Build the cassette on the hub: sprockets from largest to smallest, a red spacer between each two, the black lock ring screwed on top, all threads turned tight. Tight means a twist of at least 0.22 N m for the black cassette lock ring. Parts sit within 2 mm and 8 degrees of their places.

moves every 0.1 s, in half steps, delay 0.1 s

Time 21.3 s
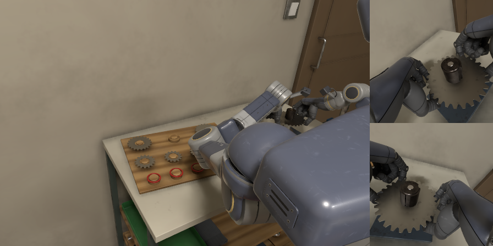C530 R618630481461592499473490596011t518529606i517566608m506544574r490540566l479539560e679624397 L592629476530595512507511401011t518471606i518434608m506457575r490460566l479461560e520606395

R520502504t500499500 L478500495
L485500496
R504500498
hold
hold
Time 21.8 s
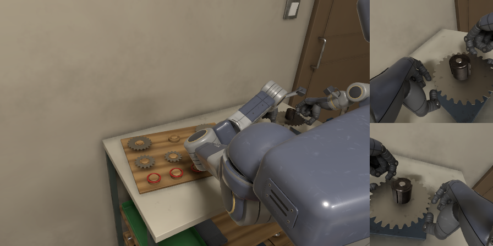C530 R621630482461592499473490596012t518528606i518566607m506544574r490540566l479539560e679624396 L589629476530595512507510401011t518472607i518435608m506457574r490460566l479461560e517607394

hold
hold
R496500497 L496500497
R494500496 L495500498
hold
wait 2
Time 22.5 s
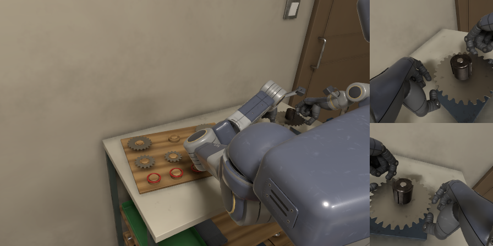C530 R620630482461592499473490596012t518528606i518566607m506544574r490540566l479539560e679624396 L588629476529595512507510401011t518472607i518435608m506457574r490460566l479461560e517607394

Rt500500501i500501502
Rt500495507i499508510m500501507
Rt501481517i500521517m499509530
Rt501471517i503533514m499537547
Rt499470510i504530506m500553542
Rt498477501i505514501m501551521
Rt497488498i504506499m501531504
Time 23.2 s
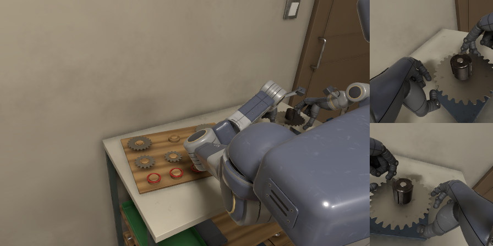C530 R620630482461592499473490596071t518501625i519600625m505574622r490540566l479539560e679624396 L588629476529595512507510401011t518472607i518435608m506457574r490460566l479461560e517607394

Rt498494498m501514499
Ri502502499
hold
hold
hold
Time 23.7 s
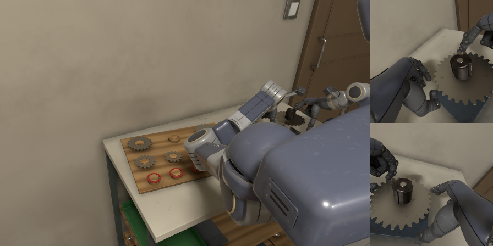C530 R620630482461592499473490596096t515488623i523603625m506606625r490540566l479539560e679624396 L588629476529595512507510401011t518472607i518435608m506457574r490460566l479461560e517607394

R499488498e508486507 L489494496
R499470498 L477484498
R498446496 L456472497
R498426496t500510502i500498500m500496500 L437466493
R496416497t500518502i500491500m500488500 L419476483e441500479
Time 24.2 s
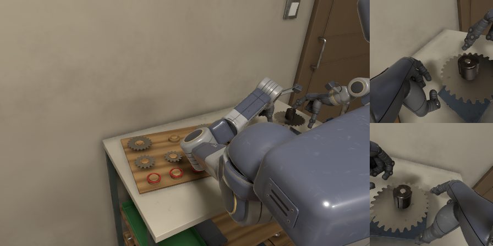C530 R621623482461592499473490596096t515488623i524602626m506606625r490540566l479539560e681620399 L583625476529595512507510401011t518472607i518435608m506457574r490460566l479461560e513606394

R493418495m500488500 L406492474500498500500e433512468
R479436484501498497500t500512500m500488500 L401502470500496500500e434518460
R461458470500498496500t500510500i500493499m500488500 L401500470500496500500e439518456
R437480457501496493500t500506500i500490500m500488500 L403500469500496500500e444518453
R418498444503494488500t500505500i500490500m500495500e486478527 L401500470500496500500e446516453
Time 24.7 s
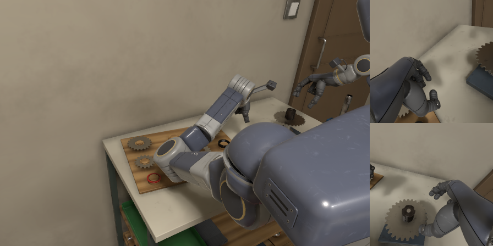C530 R616604478463593499472490595067t515508625i523591626m506590625r490540566l479539560e683608407 L558622470529595513509511401011t518472607i518435608m506457574r490460566l479461560e496610384

R411506439502494486500i500496500m500495500e481476534 L401502470498496501500e453514452
R408508438502494486500t500499500i500501500m500499500e471474541 L401502470498496501500e457514452
R409514439502494486500t500506499i500498499m500495499r500500499l500500499e462476545 L402500471500496500500e460512448
R411524439502494486500t500501500i500498500m500499500r499500500l500500499e454478547 L402500471500496500500e462510449
R413532439502492486500t500506500i500496500m500496500r500500499e447482543 L401502470500496500500e467508449
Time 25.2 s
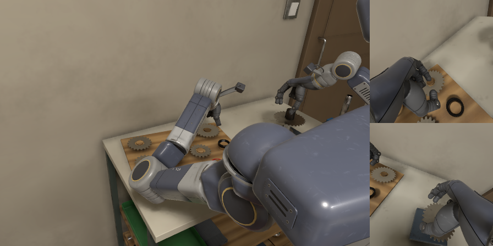C530 R592606463475597499465492594055t515513625i523583626m506581625r490540566l479539560e676603416 L531622462529595514514511402011t518472607i518435608m506457574r490460566l479461560e483615370

R417542442502492486500t500498500i500499500m500501500r500500501l500500501e440486542 L403502469500496500500e472506451
R420548443502494486500m500501500e433488541 L409500472500496500500
R420550445502494486500i500501500e423490539 L420502476
R420550445502494486500e417492535 L434502478498498501500
R420550445503494488500e412494529 L448500483
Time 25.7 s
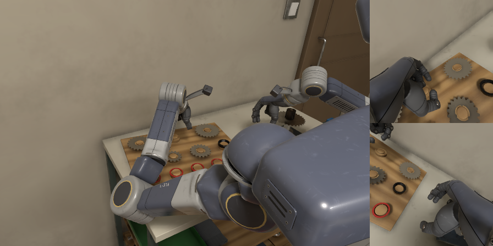C530 R570617447489599500459496591052t515514624i523580625m506581625r490540567l479539560e659599427 L505622455528595515517511402011t518472607i518435608m506457574r490460566l479461560e475617356

R427550449503494488500e413498522 L466500490500498500500
R436550455502494490500e424506512 L481500493
R457552470e450512502
R478550482 L499500498
R493538490500500500500
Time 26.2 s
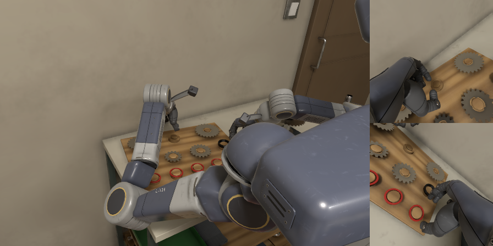C530 R551631435499600501454498589053t515513624i523581625m506581625r490540567l479539560e638600432 L496622452528595515518511402011t518472607i518435608m506457574r490460566l479461560e474617352

R498524496
hold
R502504499
hold
hold
hold
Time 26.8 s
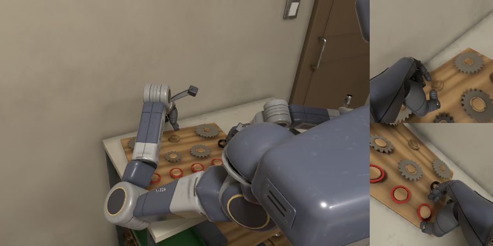C530 R550637434499600501454499589053t515513624i523581625m506581625r490540567l479539560e637603431 L496622452528595515518510402011t518472607i518435608m506457574r490460566l479461560e474617352

hold
R504500500 L504502498
L506502499
hold
hold
R502502499
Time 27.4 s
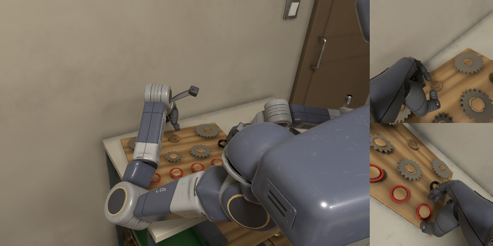C530 R550637434499600501454499589053t515513624i523581625m506581625r490540567l479539560e637603431 L497622453528595515518510402011t518472607i518435608m506457574r490460566l479461560e474617353

hold
R502506499
R502510499
R502516499
R502520499
R502520499
